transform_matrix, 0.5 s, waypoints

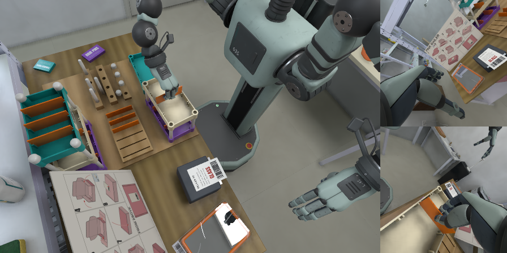R 423 -17 976, 0 0 -100, -9 100 0, 0, tips 13 32 105, 18 44 105, 3 44 104, -10 43 102. L 341 447 1118, 0 0 -100, -100 0 0, 81, tips 13 10 103, 18 -89 104, 3 -89 105, -11 -90 102. Base. Camera 631 345 1576, -30 -33 -90, -84 54 8
right matrix: -0.996 -0.091 -0.004 0.423 -0.091 0.996 -0.004 -0.017 0.005 -0.003 -1.000 0.976; gripper: 0.000; thumb: 0.013 0.032 0.105; index: 0.018 0.044 0.105; middle: 0.003 0.044 0.104; ring: -0.010 0.043 0.102
left matrix: 0.000 -1.000 -0.002 0.341 -1.000 0.000 -0.001 0.447 0.001 0.002 -1.000 1.118; gripper: 0.081; thumb: 0.013 0.010 0.103; index: 0.018 -0.089 0.104; middle: 0.003 -0.089 0.105; ring: -0.011 -0.090 0.102
base: 0.000 0.000 0.000

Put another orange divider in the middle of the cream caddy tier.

right matrix: -0.996 -0.090 -0.007 0.423 -0.090 0.996 0.003 -0.017 0.007 0.003 -1.000 0.962; thumb: 0.013 0.038 0.102; index: 0.017 0.041 0.104; middle: 0.003 0.043 0.104; ring: -0.010 0.041 0.101
left matrix: 0.000 -1.000 -0.001 0.340 -1.000 0.000 -0.001 0.446 0.001 0.001 -1.000 1.118
